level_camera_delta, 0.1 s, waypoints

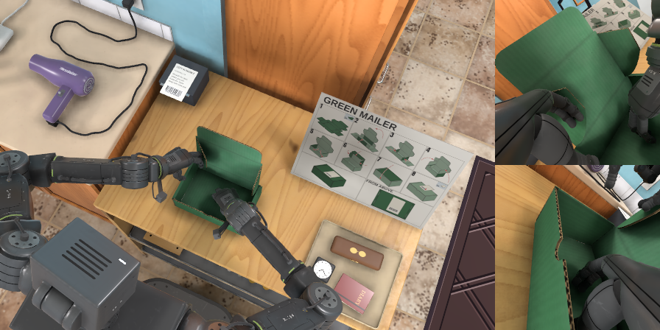R -47 1436 407, 0 100 0, -49 0 87, 46, tips 12 10 105, 20 69 105, 5 68 105, -8 34 55, -17 33 50. L -134 1315 479, 25 97 5, -75 23 -63, 46, tips 12 -10 105, 20 -68 106, 5 -68 105, -8 -34 55, -18 -33 50. Base. Camera 2230, 2 94 35, 100 -2 0

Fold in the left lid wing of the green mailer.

R502510498500500501499t500503500i500500500m501504501r500500499l500500500 L523500511508494503501t500500499i500500500m501499500r500500499l500500500 B500500500
